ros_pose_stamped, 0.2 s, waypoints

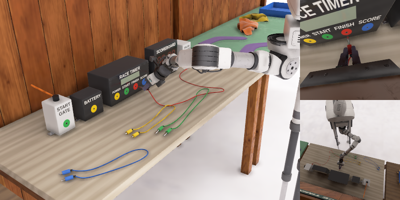R 848 -136 53, 63 -27 -73, -40 -92 0, 12. Base. Camera 400 1401 781, 24 -86 -45, -97 -25 -4
pose: {position: {x: 0.8475, y: -0.1359, z: 0.0533}, orientation: {x: 0.910, y: -0.188, z: 0.362, w: 0.076}}
gripper: {position: 0.0121}
base: {forward: 0.0000, left: 0.0000, turn_left: 0.000}

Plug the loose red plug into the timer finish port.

pose: {position: {x: 0.8470, y: -0.1347, z: 0.0540}, orientation: {x: 0.910, y: -0.186, z: 0.362, w: 0.075}}
gripper: {position: 0.0000}
base: {forward: 0.0004, left: -0.0003, turn_left: 0.000}
